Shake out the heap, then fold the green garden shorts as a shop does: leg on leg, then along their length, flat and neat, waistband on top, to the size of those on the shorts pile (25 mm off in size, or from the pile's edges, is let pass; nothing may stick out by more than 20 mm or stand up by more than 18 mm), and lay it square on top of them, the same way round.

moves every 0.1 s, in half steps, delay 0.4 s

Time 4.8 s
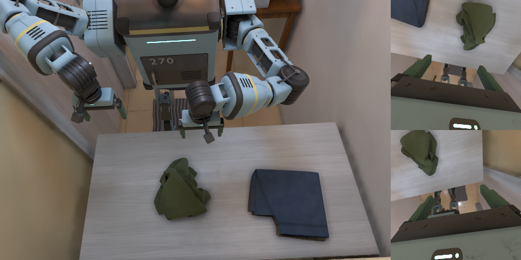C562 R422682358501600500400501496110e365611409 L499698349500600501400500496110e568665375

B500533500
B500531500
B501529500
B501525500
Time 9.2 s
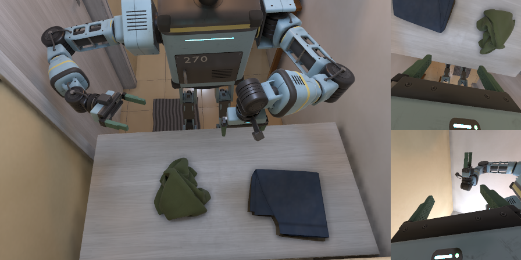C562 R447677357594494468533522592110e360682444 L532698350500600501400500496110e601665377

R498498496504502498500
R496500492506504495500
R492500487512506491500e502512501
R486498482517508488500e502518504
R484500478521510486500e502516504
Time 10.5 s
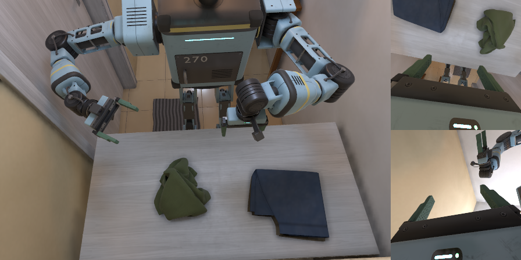C562 R439677346585486450547481586110e361687444 L532698350500600501400500496110e601666377

R467530450551516449500
R469540451555516444500
R472544451555514441500
R477552450557512438500
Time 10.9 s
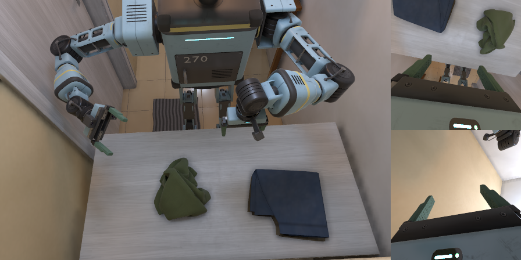C562 R432680336573481434544440567110e362693444 L532698350500600501400500496110e601665377

R486558452558512433500
R494564455559512432500
R504572458560510430500e525542474
R517576460560510430500e524536468
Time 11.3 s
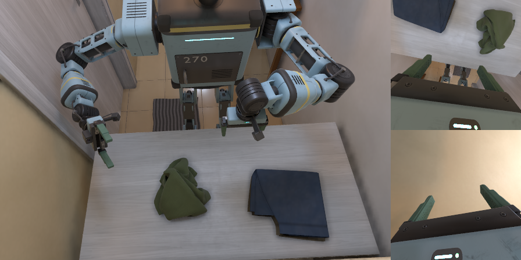C562 R425689326557483419515406530110e365701442 L532698350500600501400500496110e601665377

R529578465563510430500
R539582469563510430500
R552580474565510431500e530530457
R564582481565510434500e529520452
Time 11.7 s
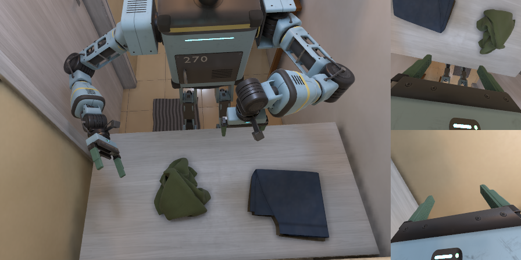C562 R425704316544496410464408487110e369710437 L532698350500600501400500496110e601665377

R573578490566512437500e530518450
R581574499567512441500e534516448
R588572506568512446500e535512447
R592564512568514454500e535506444
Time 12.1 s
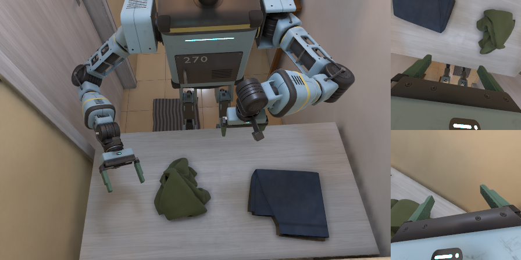C562 R435722309540518410423453457110e376717428 L532698350500600501400500496110e601665377

R591562522567516461500e535502444
R591554529565516467500e537498445
R585548534563518473500e537494445
R580544540561520479500e535490447
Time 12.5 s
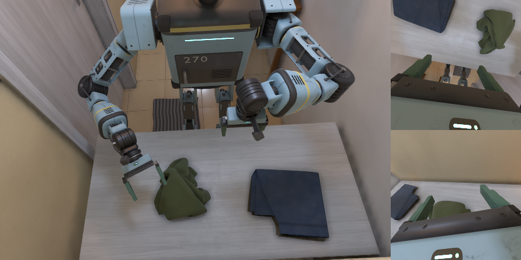C562 R453738309545543421411514457110e383721417 L532698350500600501400500496110e601665377

R572540544559520485500e537488448
R563532546556520492500e537482451
R554528548552522497500e536480452
R544524548548524503500e535478454
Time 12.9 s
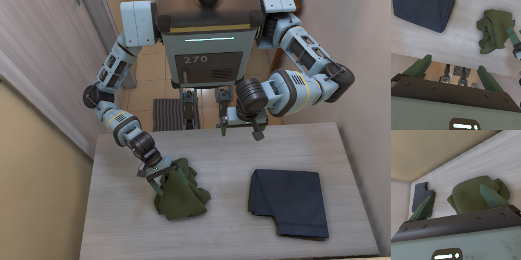C562 R472750316548565442415550486110e392721405 L532698350500600501400500496110e601665377

R535522547544522508500e535478457
R527514543539522512500e533476460
R519514542535524514500e531474463
R511512538531524516500e530474467
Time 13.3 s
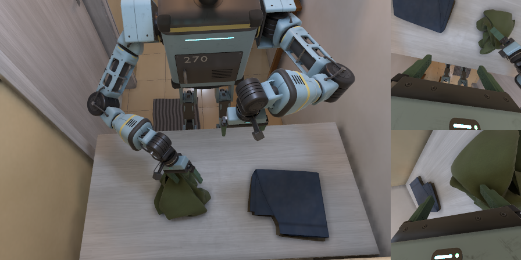C562 R485757326544582464418553522110e400718394 L532698350500600501400500496110e601665377

R505506534527522518500e527474471
R500504530521520519500e526476472
R498504526518520519500e524478475
R494500521514518518500e521478479
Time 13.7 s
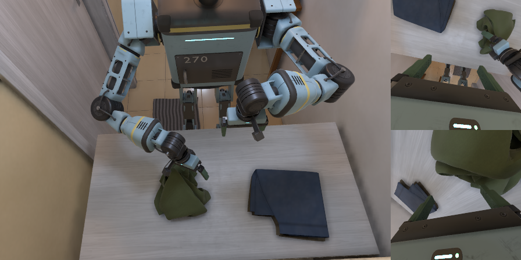C562 R491761336531593482421536549110e407713385 L532698350500600501400500496110e601665377

R494498518511516518500e520480483
R492500517510514517500e516484485
R493498512508512513500e514484488
R493498510504510511500e509488492
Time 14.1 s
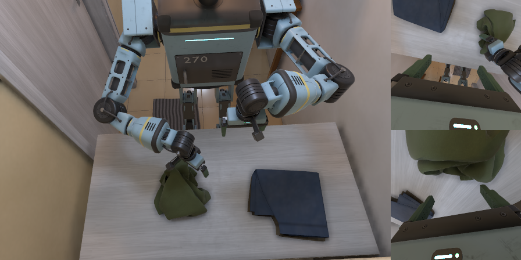C562 R491762342516599494426516566110e412707379 L532698350500600501400500496110e601666377

R494496505501508508500e508488493
R495500506502506507500
hold
hold
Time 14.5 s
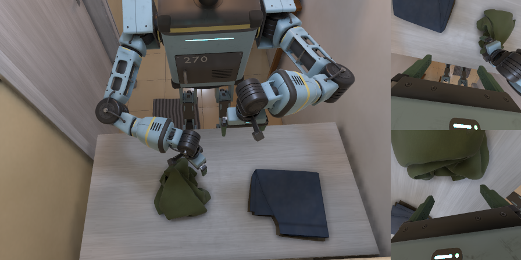C562 R489761345504600499432503574110e416704376 L532698350500600501400500496110e601666377

R501502498500500500467
R504518495500506500500
R504538491501512498460
R504546488501514498460
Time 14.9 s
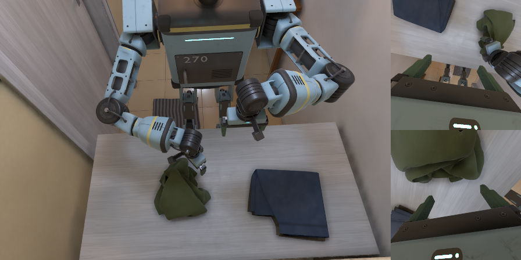C562 R488761346500600500435500576110e417702375 L532698350500600501400500496110e601665377

R504544488500512500466
R503536492500508500500
R500530497500506500494
R498526499
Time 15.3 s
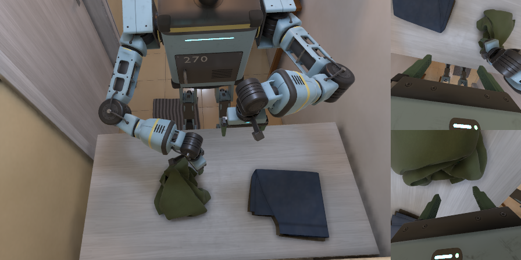C562 R489766344500600500440500580070e419704375 L532698350500600501400500496110e601665377

R500528500498502499500
R500526500498502499500
R500524500500504500500
R500514500e504500498
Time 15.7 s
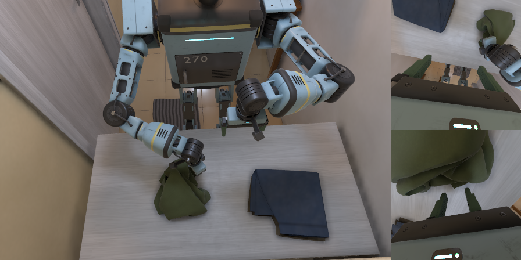C562 R489774343500600501445499583042e421708376 L532698350500600501400500496110e601665377

R500504500
hold
hold
R500514500
